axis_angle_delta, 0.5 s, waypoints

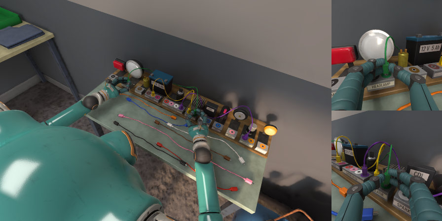R 569 -103 63, 86 51 -4, 51 -85 15, 6, tips 0 -11 144, 12 11 146, -12 13 147. L 570 316 63, 98 -18 -5, -19 -98 -10, 7, tips 0 11 145, 12 -12 146, -12 -14 147. Base. Camera 12 -221 729, 57 29 -77, 50 -86 5

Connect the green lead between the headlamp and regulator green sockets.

right position: 0.1 0.0 -2.1; rotation: -0.54 0.84 -0.08 3.7; gripper: 0.0; thumb: 0.0 2.1 -1.1; index: 0.0 -1.7 -0.8; middle: 0.0 -1.9 -0.8
left position: 0.1 0.1 -2.2; rotation: 0.20 0.98 0.03 3.6; gripper: 0.0; thumb: 0.0 -2.1 -1.2; index: 0.0 1.7 -0.7; middle: 0.0 1.9 -0.8
base: 0.0 0.0 0.0
